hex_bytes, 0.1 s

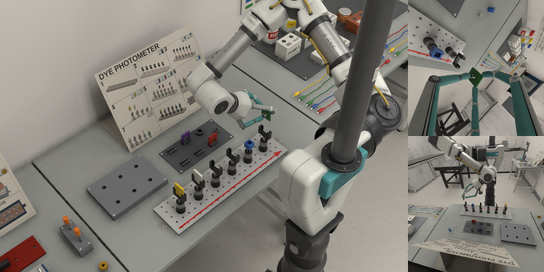R 187 1199 1174, 57 66 49, 45 -75 49, 35, tips 0 -22 199, 22 11 200, -22 10 200. Base. Camera 1406, 0 75 67, 100 0 0

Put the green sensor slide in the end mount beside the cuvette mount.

7F678D865800800800E34800800800800800800800800800800800800
